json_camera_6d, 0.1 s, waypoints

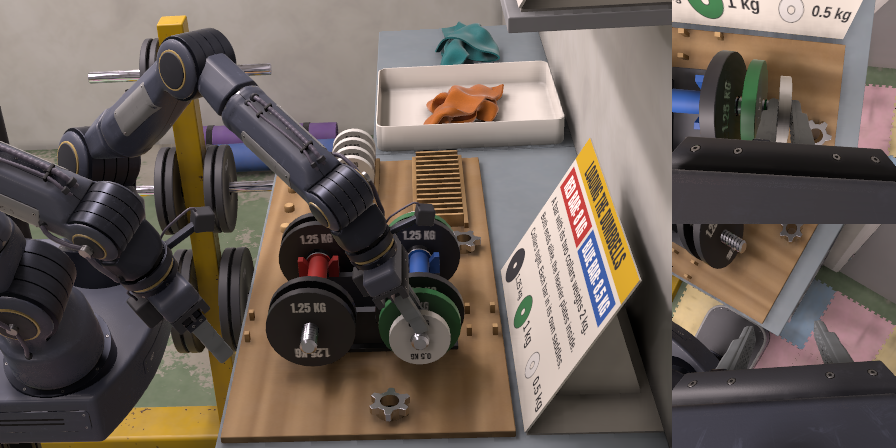R -160 140 1372, 44 64 63, 52 39 -76, 69. L 117 136 1559, 50 77 40, -5 49 -87, 13. Base. Camera 1853, -7 -87 -49
{"right": {"position": [-0.160, 0.140, 1.372], "rotation": [0.732, -0.660, 0.166, 0.523, 0.390, -0.758], "gripper": 0.069}, "left": {"position": [0.117, 0.136, 1.559], "rotation": [0.864, -0.415, -0.285, -0.051, 0.493, -0.869], "gripper": 0.013}, "base": [0.000, 0.000, 0.000]}

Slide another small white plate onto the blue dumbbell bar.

{"right": {"position": [-0.160, 0.140, 1.372], "rotation": [0.731, -0.660, 0.175, 0.528, 0.384, -0.757], "gripper": 0.069}, "left": {"position": [0.118, 0.134, 1.563], "rotation": [0.865, -0.411, -0.286, -0.051, 0.496, -0.867], "gripper": 0.019}, "base": [0.001, 0.000, 0.000]}
